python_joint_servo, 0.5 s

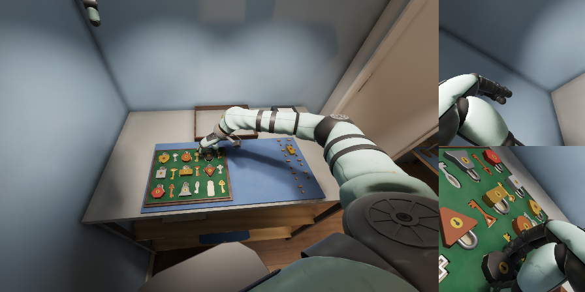R joints 59 56 -66 89 114 -55 -27, 501 -159 34, 0 0 -100, 27 96 0, 31, tips 12 16 104, 20 60 106, 5 60 105. L joints 150 42 -102 83 133 -100 100, 479 27 515, 13 15 -98, -98 -10 -15, 81, tips 13 10 103, 18 -89 104, 3 -90 105. Torso joints 288. Base. Head -22 45. Camera 110 -32 563, 60 -27 -76, -38 -93 3
right.servo_j([1.038, 0.970, -1.157, 1.556, 1.984, -0.956, -0.464])
right.gripper.move(0.031)
right.move_thumb(0.012, 0.016, 0.104)
right.move_index(0.020, 0.060, 0.106)
right.move_middle(0.005, 0.060, 0.105)
left.servo_j([2.617, 0.731, -1.781, 1.450, 2.313, -1.750, 1.753])
left.gripper.move(0.081)
left.move_thumb(0.013, 0.010, 0.103)
left.move_index(0.018, -0.089, 0.104)
left.move_middle(0.003, -0.090, 0.105)
torso.move(0.288)
base.move(0.000, 0.000, 0.000)
head.move(-0.388, 0.780)

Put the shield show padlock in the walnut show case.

right.servo_j([1.037, 0.968, -1.157, 1.554, 1.983, -0.956, -0.465])
right.gripper.move(0.037)
right.move_thumb(0.012, 0.013, 0.104)
right.move_index(0.020, 0.064, 0.105)
right.move_middle(0.005, 0.063, 0.105)
